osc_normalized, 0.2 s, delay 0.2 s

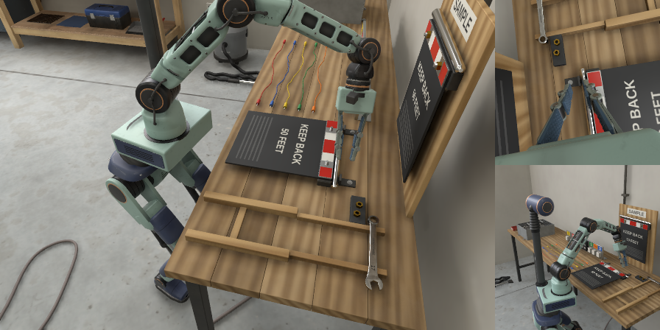R 592 117 99, 11 -38 -92, -95 -31 2, 27. Base. Camera 696 -689 750, -35 65 -67, 89 46 -1

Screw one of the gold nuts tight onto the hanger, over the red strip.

[0.163, -0.213, -0.046, 0.196, 0.070, 0.053, 0.61, 0.000, 0.000, 0.000]
